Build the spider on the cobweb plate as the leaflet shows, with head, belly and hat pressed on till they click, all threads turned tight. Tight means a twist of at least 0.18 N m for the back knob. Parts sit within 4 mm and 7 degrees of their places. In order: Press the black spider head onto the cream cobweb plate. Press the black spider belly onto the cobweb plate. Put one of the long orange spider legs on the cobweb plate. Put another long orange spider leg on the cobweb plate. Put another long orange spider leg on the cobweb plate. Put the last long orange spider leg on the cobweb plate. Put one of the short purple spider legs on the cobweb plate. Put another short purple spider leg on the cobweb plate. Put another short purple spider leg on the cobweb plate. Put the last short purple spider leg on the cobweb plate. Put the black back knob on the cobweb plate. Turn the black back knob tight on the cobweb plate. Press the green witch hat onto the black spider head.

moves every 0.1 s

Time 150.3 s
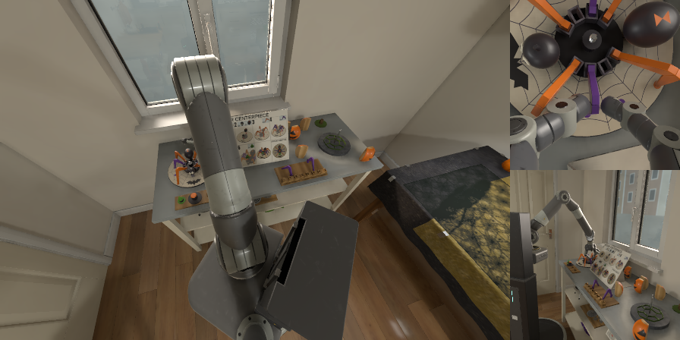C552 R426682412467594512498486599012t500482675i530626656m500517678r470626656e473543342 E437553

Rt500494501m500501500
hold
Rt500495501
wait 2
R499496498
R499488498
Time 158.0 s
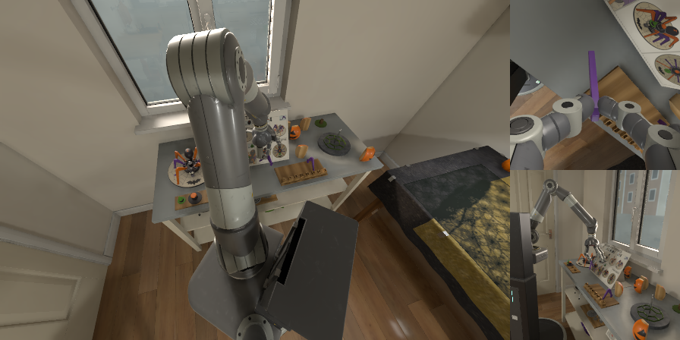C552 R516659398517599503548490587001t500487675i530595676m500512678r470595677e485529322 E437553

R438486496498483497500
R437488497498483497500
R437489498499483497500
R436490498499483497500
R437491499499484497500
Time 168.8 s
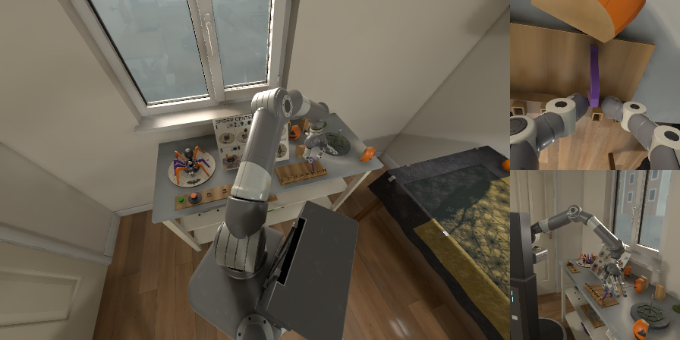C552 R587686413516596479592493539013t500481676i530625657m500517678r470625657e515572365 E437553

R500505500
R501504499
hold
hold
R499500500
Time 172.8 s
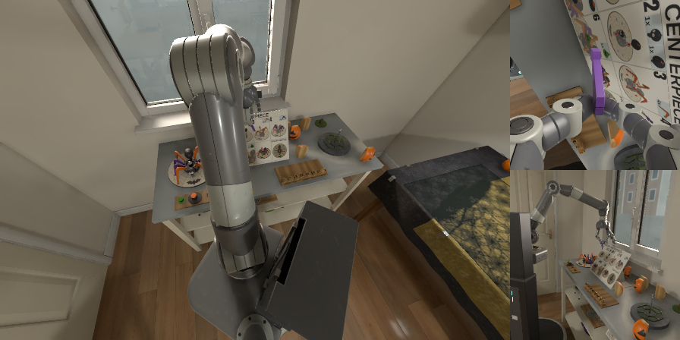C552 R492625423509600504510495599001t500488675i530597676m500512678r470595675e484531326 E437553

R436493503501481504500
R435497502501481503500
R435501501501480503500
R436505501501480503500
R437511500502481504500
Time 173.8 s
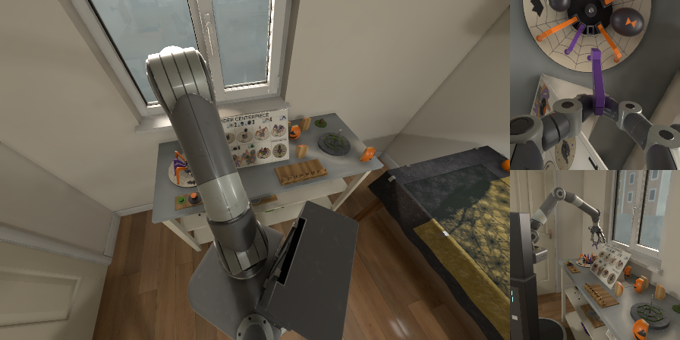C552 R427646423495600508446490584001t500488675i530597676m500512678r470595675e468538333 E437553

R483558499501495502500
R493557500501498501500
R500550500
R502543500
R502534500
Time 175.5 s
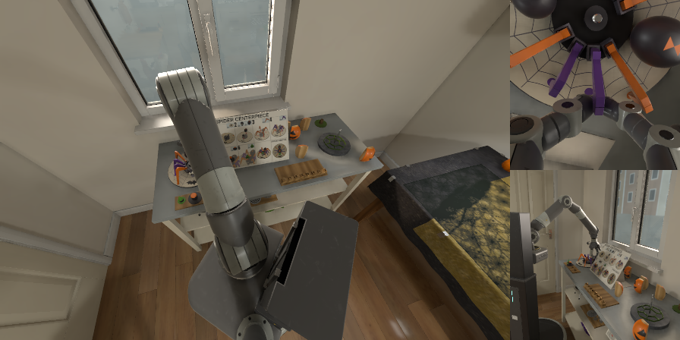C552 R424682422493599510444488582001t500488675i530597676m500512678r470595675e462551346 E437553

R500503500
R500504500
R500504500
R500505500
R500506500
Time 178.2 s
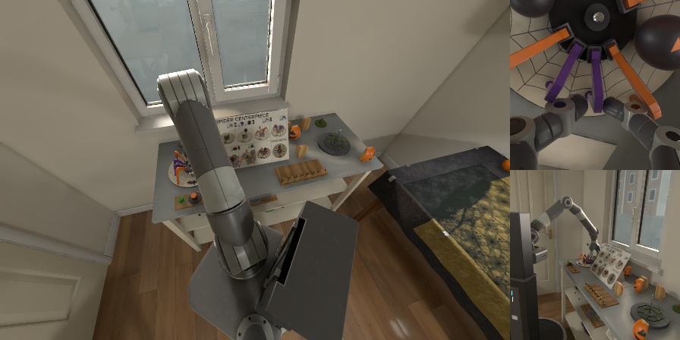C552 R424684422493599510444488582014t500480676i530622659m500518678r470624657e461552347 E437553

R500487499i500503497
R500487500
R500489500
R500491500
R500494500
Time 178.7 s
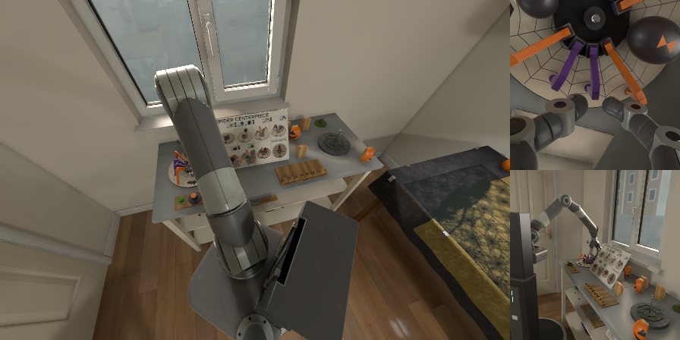C552 R424678422493599510444488582014t500480676i530625657m500518678r470625657e462549344 E437553

hold
hold
hold
R500495500t500491500m500509500
R500489500t500485500m500515500
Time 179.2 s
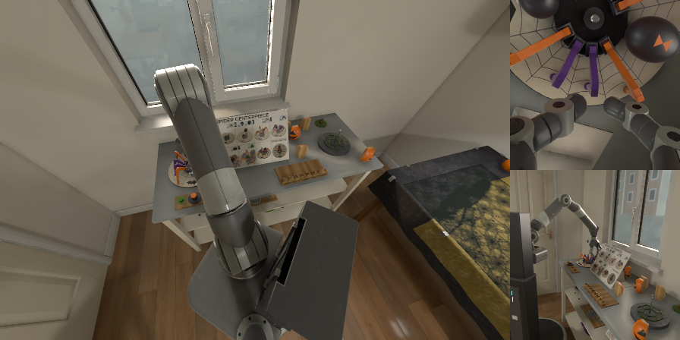C552 R424676422493599510444488582021t500477676i530625657m500521678r470625657e462549344 E437553

R500484497500498500500
R499481492500495500500
R499485482499490499500
R498491472499484498500
R497497462499479497500
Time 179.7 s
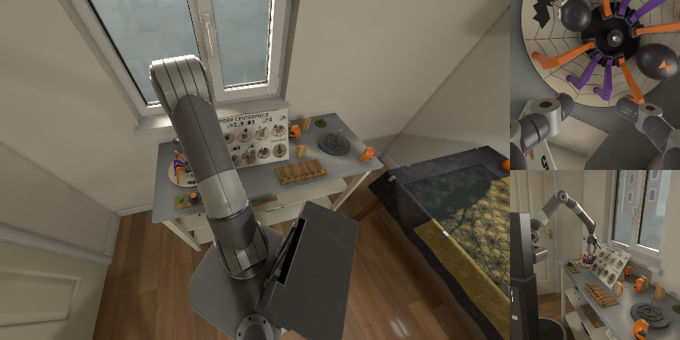C552 R424669412493599508429489570043t500466676i530625656m500532678r470625657e465542337 E437553

R497502454499475496500
R497508447499471496500
R497513444499468496500
R497516445498469497500
R497516449498471497500
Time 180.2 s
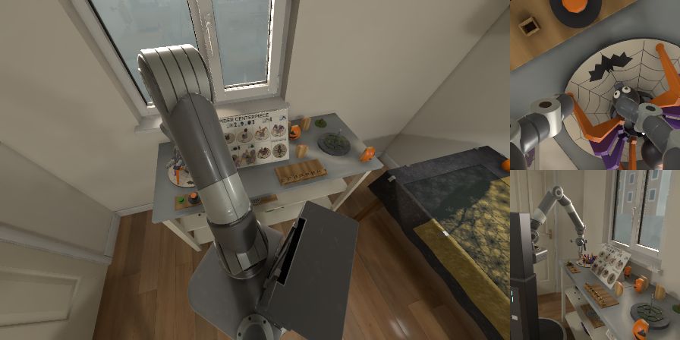C552 R422675383496600504402496519044t500466676i530625656m500532678r470625657e468535328 E437553

R498516455498474497500
R499515460498478497500
R499515466498481498500
R499513472498484499500
R500511478499488499500
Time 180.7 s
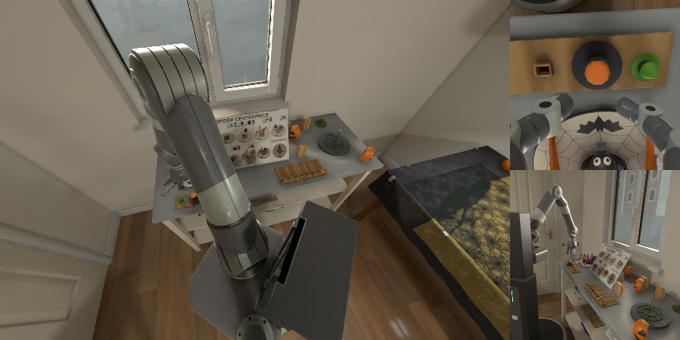C552 R422683363499600501402500481044t500466676i530625656m500532678r470625657e467534325 E437553

R500509484499491499500
R499507489499493499500
R500504494500496500500
R500502497
R500500499
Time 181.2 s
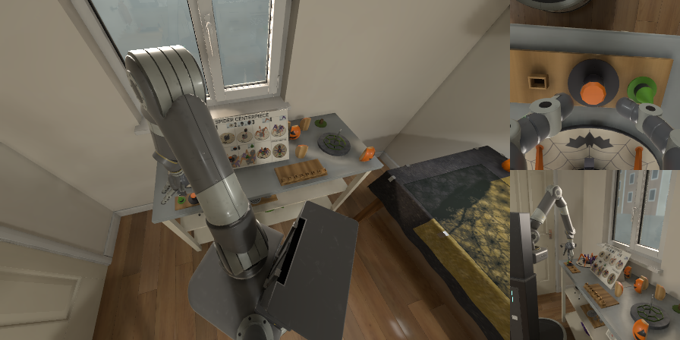C552 R421686359500600501404500472044t500466676i530625656m500532678r470625657e465534325 E437553

hold
hold
R501502500
R500505500
R500508500
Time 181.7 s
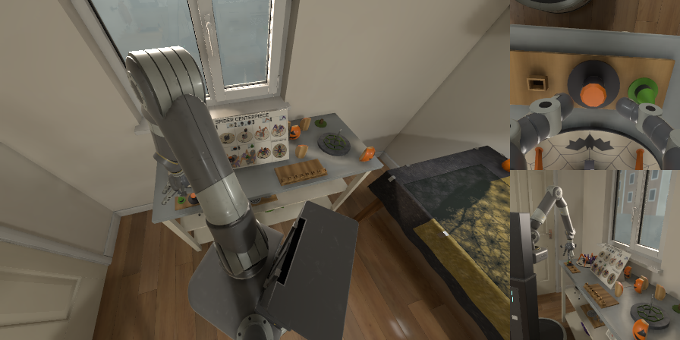C552 R422687359500600500404500472044t500466676i530625656m500532678r470625657e465535326 E437553

R500510499499500500500
R500511499
R500510500
R500509500
R500507500
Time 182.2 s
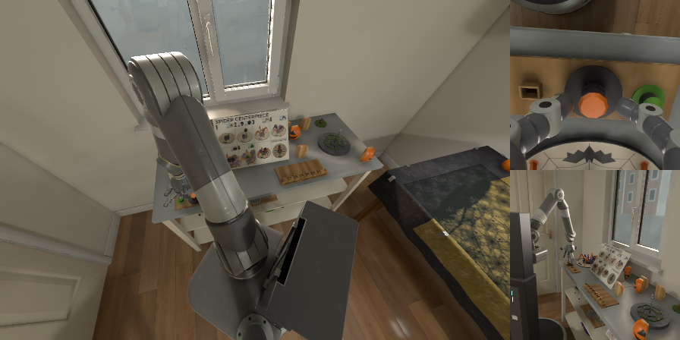C552 R422692359500600499404500472044t500466676i530625656m500532678r470625657e462538329 E437553

R500505500
R500503500
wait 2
Rt500504500m500497500
Rt500512500m500489500
hold
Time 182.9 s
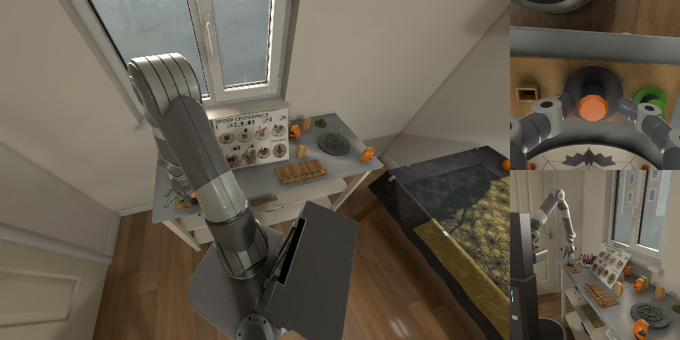C552 R422694359500600500404500472037t500469676i530625656m500529678r470625657e461539330 E437553

Rt500503500m500497500
Rt500506498i500497503m500491497r500497502
R500501500t500515494i500493506m500476490r500493506
Rt500524490i500493506m500464483r500493506
Ri500492506r500492506
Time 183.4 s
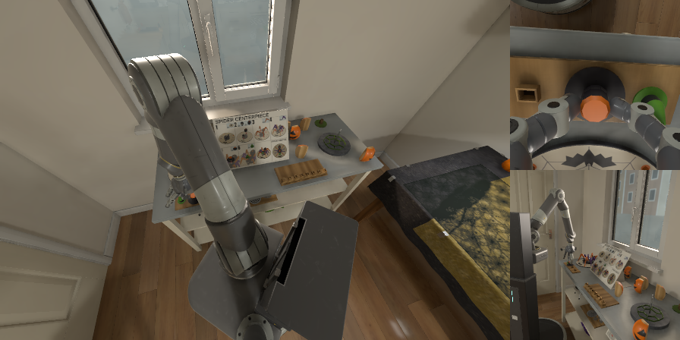C552 R422694359500600499404500472026t500474675i530620661m500523677r470620661e461539330 E437553

Rt500524490i500492506m500464483r500492506
Ri500492506r500492506
Ri500492505r500492505
Ri500492505r500492505
Ri500492505r500492505
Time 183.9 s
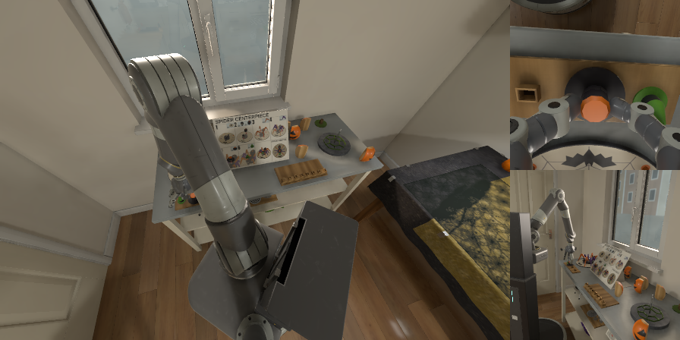C552 R422694359500600499404500472025t500475675i530608669m500523677r470607670e461539330 E437553

Ri500508494r500509494
Ri500514490r500514490
hold
Ri500512491r500513490
Ri500508493
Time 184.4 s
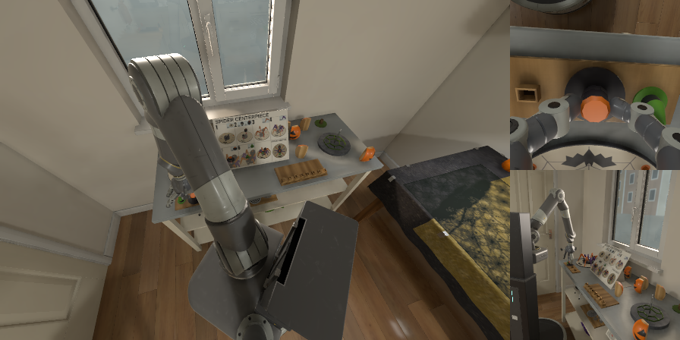C552 R422694359500600499404500472025t500475675i530620661m500523677r470620661e461539330 E437553

Ri500506495r500506495
hold
hold
hold
hold
R500495500
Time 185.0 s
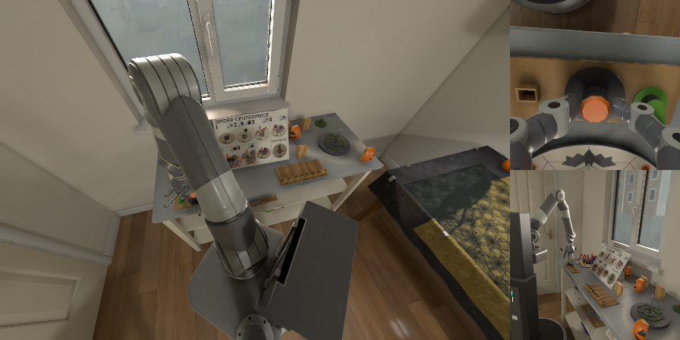C552 R422694359500600499404500472025t500475675i530626655m500523677r470624657e461539330 E437553

R500489501500499500500
R498481507500495500500
R495476515500491500500
R493473525500486500500
R490471534500480500500
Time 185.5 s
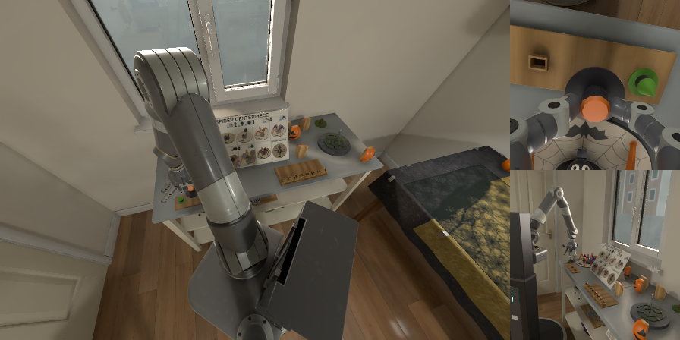C552 R420683365500600500409500459025t500475675i530626656m500523677r470624657e467536328 E437553

R487469543500475499500
R485470550500471499500
R485475552499470500500
R485482551499470500500
R486492547500472500500
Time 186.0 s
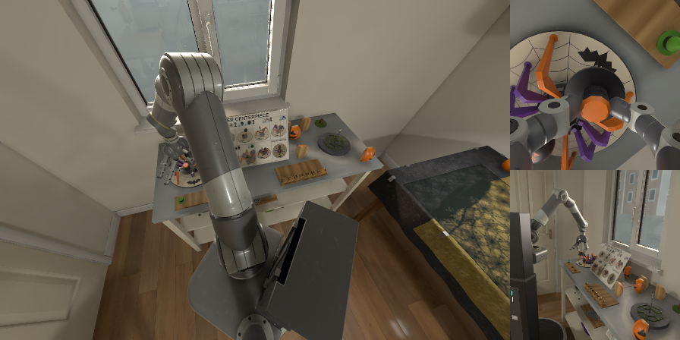C552 R412668392501600499444500417025t500475675i530626656m500523677r470624657e471541339 E437553

R487501542501476500500
R490508535501480501500
R491513528500483501500
R494517519501488500500
R496518511501493500500
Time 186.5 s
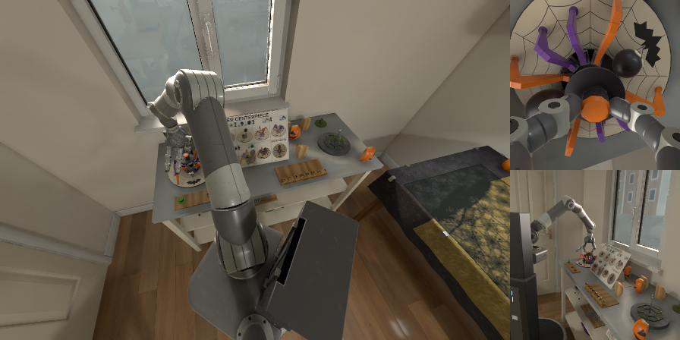C552 R407673410501600499478499403025t500475675i530626656m500523677r470624657e468554351 E437553

R498514504
R500509501
R500504500
hold
hold
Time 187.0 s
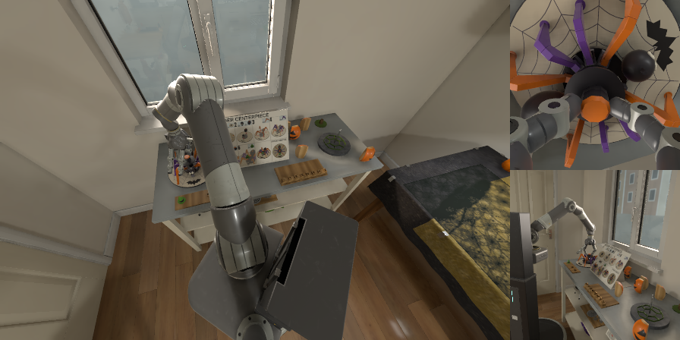C552 R406678411501600499480500402025t500475675i530626656m500523677r470624657e467557354 E437553

hold
R501501500
R501503500
R501503500499500501500
R501503500
R501503500
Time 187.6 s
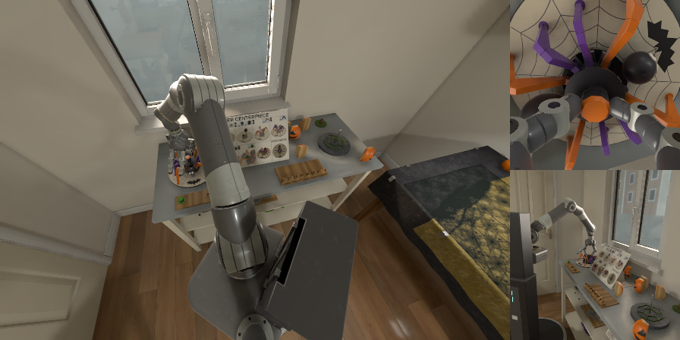C552 R407679411500600499480499402025t500475675i530626656m500523677r470624657e467558354 E437553

R500503499
R500503499
R500503500
R500504500
R500504500
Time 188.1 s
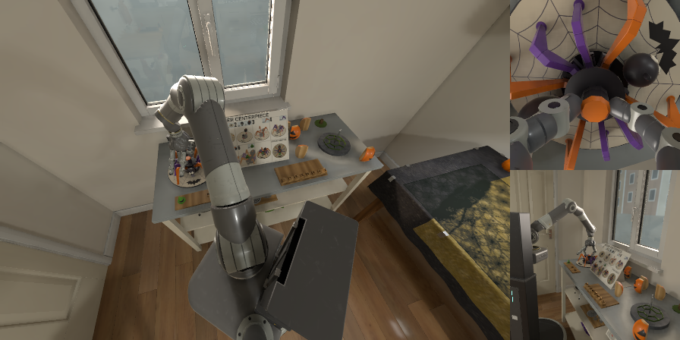C552 R407681411500600499480499402025t500475675i530626656m500523677r470624657e467559355 E437553

R500504500
R500502500
R500501500
hold
hold
R500501500500511500500
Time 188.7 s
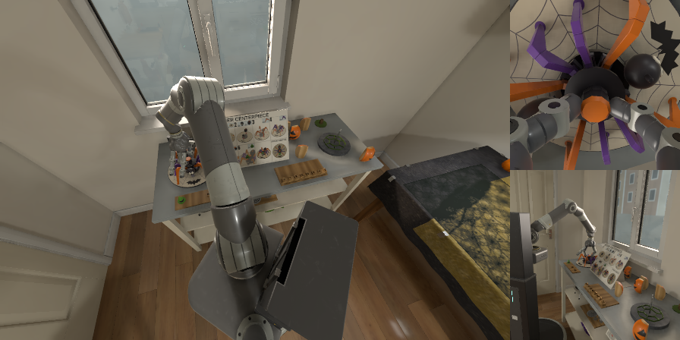C552 R407682411500600499480499402025t500475675i530626656m500523677r470624657e467559355 E437553

R500501499500523500500
R501501499500536500500
R501501499500545500500
R500501499499549500500
R500501499499550500500
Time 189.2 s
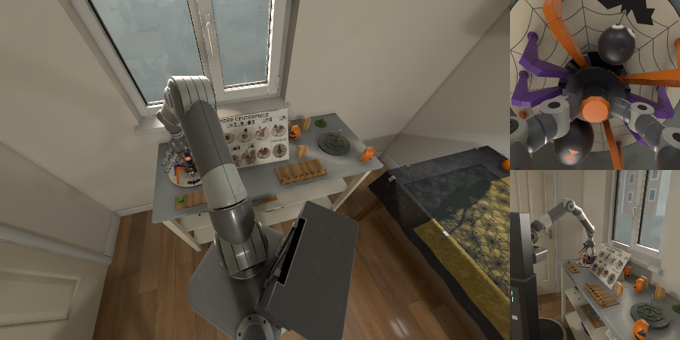C552 R407682411499600499415498447025t500475675i530626656m500523677r470624657e462557352 E437553

R500501499500550500500
R500501499500549500500
R500501499500549500500
R500501499500550500500e489498492
R500501499500549500500
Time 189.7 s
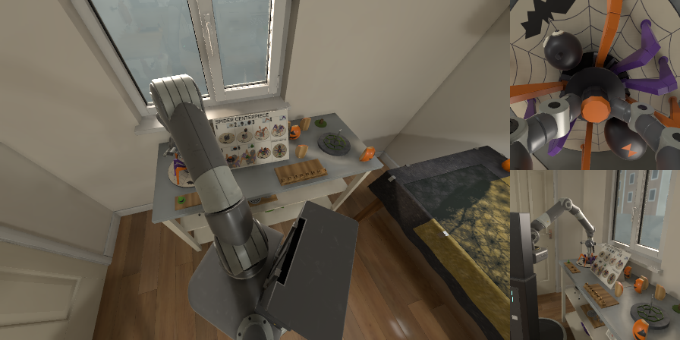C552 R407682411498600500409498541025t500475675i530626656m500523677r470624657e456555347 E437553

R500501499500549500500
R500501499500550500500
R500501499500550500500
R500501499500549500500
R500501499500549500500
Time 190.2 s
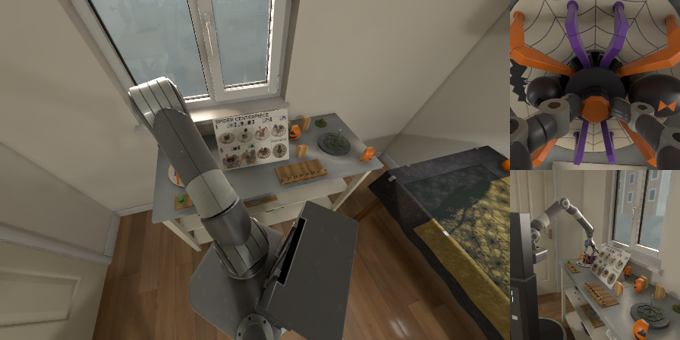C552 R406682411499600502482498598025t500475675i530626656m500524677r470624657e447555341 E437553

R500501499500549500500
R499501499500549500500
R499501499500549500500
R500501499500549500500
R500501499499549500500
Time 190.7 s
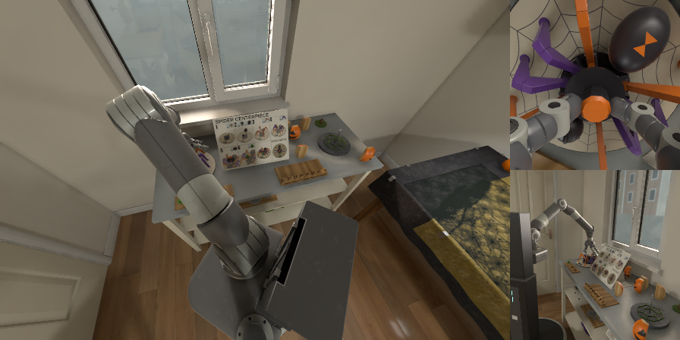C552 R406682411500600502571498571025t500475675i530626656m500523677r470624657e438557335 E437553

R500501499499550500500
R500501500500550499500
R500501500500549499500
R500501500500549500500
R500501500500549500500
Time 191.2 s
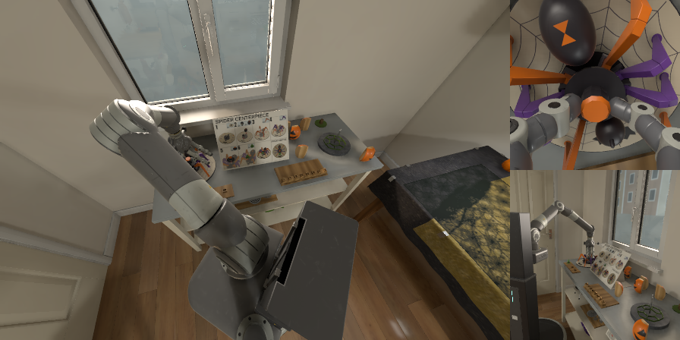C552 R406682411501600500598499482025t500475675i530626656m500523677r470624657e428562329 E437553

R500501500500549500500
R500501500500549500500
R500501500500549500500
R500501500500549500500
R500501500500549500500e487513493
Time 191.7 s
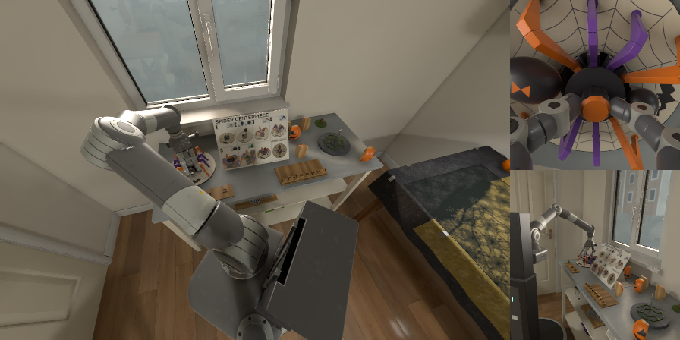C552 R406683411501600499541499409025t500475675i530626656m500523677r470624657e420569324 E437553

R501501500500548499500
R500501500500539500500
R500501499500527500500
R501501499500514500500e493509496
R500501500
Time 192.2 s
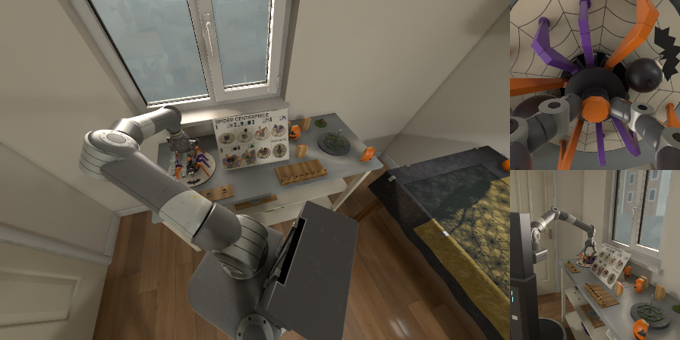C552 R407683411500600499487499401025t500475675i530626656m500523677r470624657e414576321 E437553

hold
hold
Rt500512496m500481493
R500501500500499500500t500499500m500499500r500501500
R500501500500497500500t500498500m500501500r500501500
R500501500500495500500t500497500m500502500
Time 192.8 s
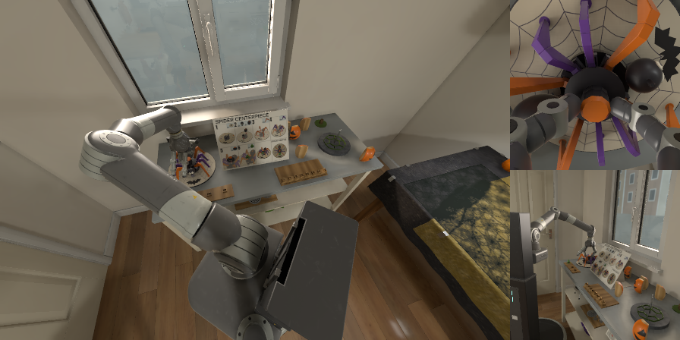C552 R407683411500600499489499401029t500473675i530626656m500525677r470625657e414576321 E437553

R500501500500487500500t500497500m500503500
R500501500500476500500r500501499
R500500500500463500500
R500499500500452500500t500498500i500499501m500502500
R500499500500448500500t500498501
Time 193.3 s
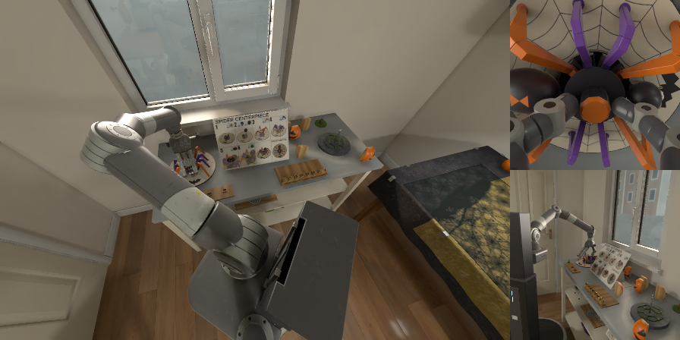C552 R406683411501600499545499411034t500470675i530626656m500528677r470621660e419571324 E437553

R500500499500448500500t500497501m500502501
R500500499500448500500r500504496
R500499500500449500500
R500499500500449501500
R500500500500448501500r500504496
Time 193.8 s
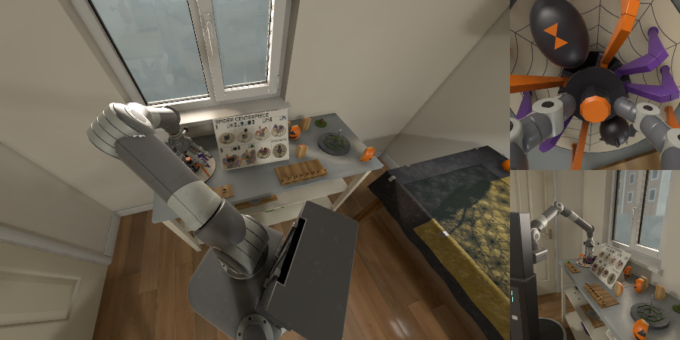C552 R406683411501600500600499491039t500468676i530625656m500530678r470622660e428563329 E437553

R500500500500448500500r500505496
R500500499500449500500
R500499499499449500500r500503497
R501499500499448500500
R501500501499448501500
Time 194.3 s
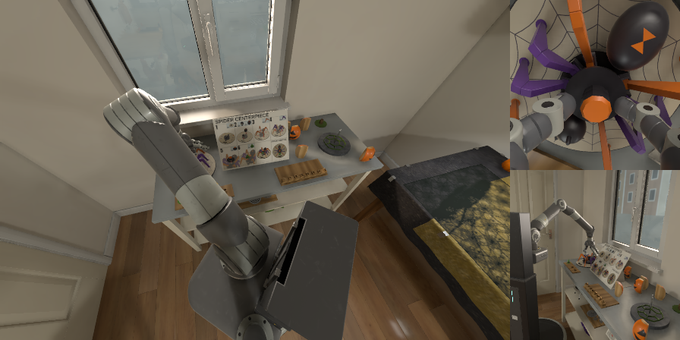C552 R406683411501600501560499580039t500468676i530625656m500530678r470625657e437558335 E437553

R500500500499449501500
R500500500500449500500
R500500500500448500500
R500500500499448500500
R500500501500449500500
